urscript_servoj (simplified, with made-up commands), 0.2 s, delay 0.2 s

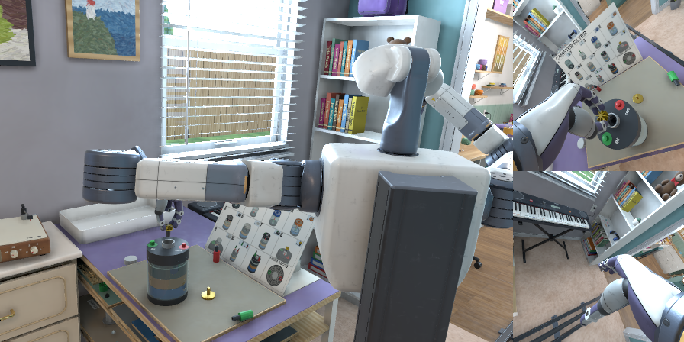R joints 94 35 -56 93 -116 103 -134, 606 -179 490, 0 0 -100, 100 0 0, 96, tips 15 -12 123, 21 106 124, 4 106 125, -13 107 122, -28 104 102. L joints 78 115 -88 107 124 -57 -60, 326 530 242, 0 0 -100, -78 63 0, 19, tips 15 -30 125, 24 -65 125, 6 -63 125, -10 -41 60, -21 -40 55. Torso joints 745. Camera -760 261 710, 97 2 -26, 4 -100 7
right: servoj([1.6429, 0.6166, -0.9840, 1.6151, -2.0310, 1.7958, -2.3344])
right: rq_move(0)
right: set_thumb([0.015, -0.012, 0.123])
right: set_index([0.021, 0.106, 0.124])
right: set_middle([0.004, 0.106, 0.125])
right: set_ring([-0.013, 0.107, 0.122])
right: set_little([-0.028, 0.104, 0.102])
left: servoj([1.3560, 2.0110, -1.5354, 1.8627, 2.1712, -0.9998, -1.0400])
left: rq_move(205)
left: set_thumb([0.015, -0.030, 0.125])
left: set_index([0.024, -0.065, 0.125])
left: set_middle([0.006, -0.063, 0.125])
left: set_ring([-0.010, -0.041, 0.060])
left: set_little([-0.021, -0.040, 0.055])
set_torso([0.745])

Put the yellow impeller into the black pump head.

left: servoj([1.3577, 2.0006, -1.6086, 1.8490, 2.1874, -0.9397, -1.0963])
left: rq_move(246)
left: set_thumb([0.016, -0.036, 0.123])
left: set_index([0.023, -0.063, 0.125])
left: set_middle([0.007, -0.061, 0.124])
left: set_ring([-0.010, -0.041, 0.059])
left: set_little([-0.022, -0.041, 0.054])
